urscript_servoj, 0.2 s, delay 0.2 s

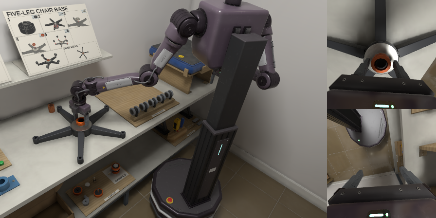R joints -41 2 -5 128 34 -87 45, 240 -244 176, 0 0 -100, 96 26 0, 110. L joints 9 20 68 55 2 -77 52, 245 668 75, 1 -1 -100, -83 -56 0, 68. Torso joints 899. Base. Camera -845 812 961, 70 -42 -58, -43 -89 13
servoj([-0.7091, 0.0342, -0.0812, 2.2413, 0.5949, -1.5231, 0.7931]) # right
rq_move(0) # right
servoj([0.1577, 0.3481, 1.1813, 0.9545, 0.0403, -1.3377, 0.9156]) # left
rq_move(97) # left
set_torso([0.899])
set_base([0.000, 0.000, 0.0000])

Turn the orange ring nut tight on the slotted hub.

servoj([0.1903, 0.3405, 1.1824, 0.9476, 0.2003, -1.3275, 1.0699]) # left
rq_move(189) # left
set_base([0.000, 0.000, 0.0002])
